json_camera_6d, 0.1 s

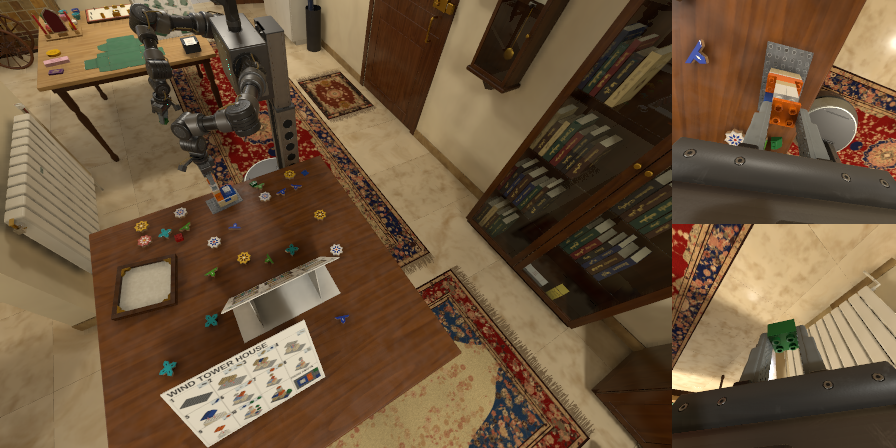R -905 -550 1474, -38 48 79, -11 82 -56, 30. L -576 -204 1284, -4 55 83, -58 -69 43, 31. Base. Camera 1156, 5 -55 -83
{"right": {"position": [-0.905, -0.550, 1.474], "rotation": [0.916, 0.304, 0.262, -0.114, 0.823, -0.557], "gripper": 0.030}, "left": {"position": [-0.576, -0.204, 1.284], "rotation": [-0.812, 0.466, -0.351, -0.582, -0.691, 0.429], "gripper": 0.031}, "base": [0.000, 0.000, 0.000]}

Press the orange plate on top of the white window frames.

{"right": {"position": [-0.905, -0.549, 1.474], "rotation": [0.916, 0.304, 0.262, -0.114, 0.823, -0.557], "gripper": 0.000}, "left": {"position": [-0.576, -0.203, 1.284], "rotation": [-0.812, 0.466, -0.351, -0.582, -0.691, 0.429], "gripper": 0.000}, "base": [0.000, 0.000, 0.000]}
